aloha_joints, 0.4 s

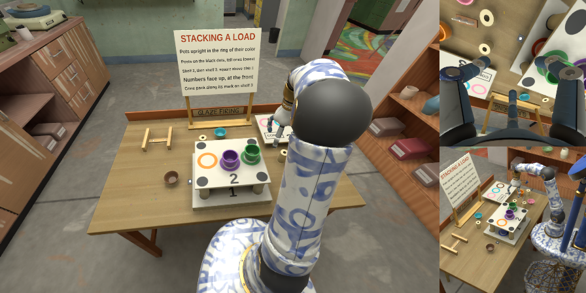R joints 7 18 -14 96 5 66 -109, 483 -147 238, 1 0 -100, 8 100 0, 85, tips 0 -51 146, 43 25 146, -44 25 146. Torso joints 591. Base. Head -6 49. Camera 18 143 738, 66 -7 -75, -10 -99 0
[0.130, 0.313, -0.251, 1.679, 0.084, 1.154, -1.894, 0.60, 0.000, -0.051, 0.146, 0.043, 0.025, 0.146, -0.044, 0.025, 0.146, 0.591, 0.000, 0.000, 0.000, -0.100, 0.849]

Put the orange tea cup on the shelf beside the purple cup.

[0.310, 0.499, -0.248, 1.521, 0.127, 1.116, -2.158, 0.60, 0.000, -0.051, 0.146, 0.043, 0.025, 0.146, -0.044, 0.025, 0.146, 0.591, 0.000, 0.000, 0.000, -0.100, 0.849]
